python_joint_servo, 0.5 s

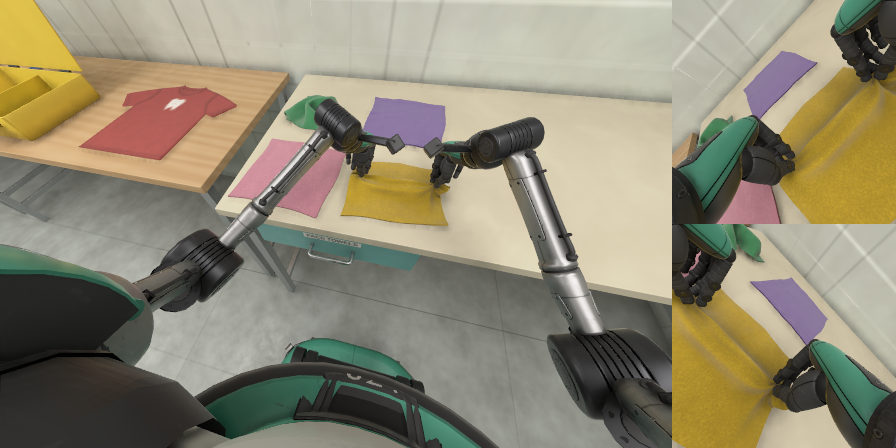R joints 38 19 -27 99 22 -81 16, 581 -114 849, 1 1 -100, 97 24 1, 0, tips 16 36 124, 22 51 126, 5 48 124, -12 47 122, -28 49 109. L joints 41 16 -32 98 17 -82 23, 578 72 850, 2 0 -100, -98 22 -2, 0, tips 16 -38 125, 23 -51 126, 3 -49 125, -13 -47 121, -27 -49 109. Torso joints 228. Base. Head 14 49. Camera 135 19 1266, 53 16 -83, 24 -97 -4
right.servo_j([0.672, 0.329, -0.464, 1.735, 0.377, -1.408, 0.281])
right.gripper.move(0.000)
right.move_thumb(0.016, 0.036, 0.124)
right.move_index(0.022, 0.051, 0.126)
right.move_middle(0.005, 0.048, 0.124)
right.move_ring(-0.012, 0.047, 0.122)
right.move_little(-0.028, 0.049, 0.109)
left.servo_j([0.711, 0.271, -0.562, 1.717, 0.294, -1.426, 0.395])
left.gripper.move(0.000)
left.move_thumb(0.016, -0.038, 0.125)
left.move_index(0.023, -0.051, 0.126)
left.move_middle(0.003, -0.049, 0.125)
left.move_ring(-0.013, -0.047, 0.121)
left.move_little(-0.027, -0.049, 0.109)
torso.move(0.228)
base.move(0.000, 0.000, 0.000)
head.move(0.248, 0.849)

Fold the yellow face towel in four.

right.servo_j([0.717, 0.337, -0.428, 1.831, 0.387, -1.484, 0.301])
right.move_thumb(0.019, 0.072, 0.106)
right.move_index(0.018, 0.028, 0.115)
right.move_middle(0.004, 0.042, 0.120)
left.servo_j([0.760, 0.273, -0.532, 1.806, 0.308, -1.497, 0.394])
left.move_thumb(0.020, -0.075, 0.105)
left.move_index(0.018, -0.029, 0.115)
left.move_middle(0.005, -0.040, 0.120)
left.move_little(-0.028, -0.049, 0.109)
